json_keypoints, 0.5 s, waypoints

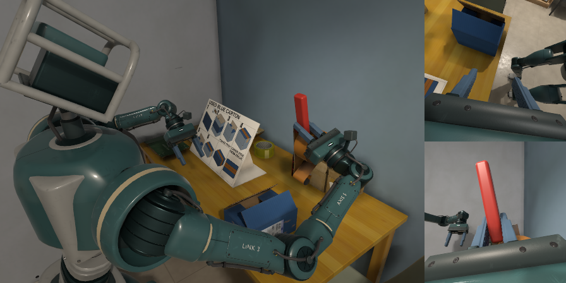R 597 -184 390, 13 90 42, 95 -24 22, 22. L 418 140 231, -7 -67 -74, -99 10 -1, 70. Base. Camera -108 -577 756, 58 67 -46, 72 -69 -7
{"right": {"points": [581.3, -292.0, 339.4, 577.5, -179.2, 385.2, 617.1, -189.4, 394.3]}, "left": {"points": [425.9, 220.4, 319.8, 373.1, 144.5, 231.0, 463.0, 135.1, 231.6]}, "base": [0.0, 0.0, 0.000]}

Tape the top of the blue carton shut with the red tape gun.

{"right": {"points": [593.9, -268.5, 294.7, 601.4, -158.6, 343.3, 620.7, -163.5, 347.3]}, "left": {"points": [414.8, 129.5, 323.4, 368.0, 40.2, 231.9, 493.4, 69.0, 230.2]}, "base": [-0.1, 0.1, 0.000]}
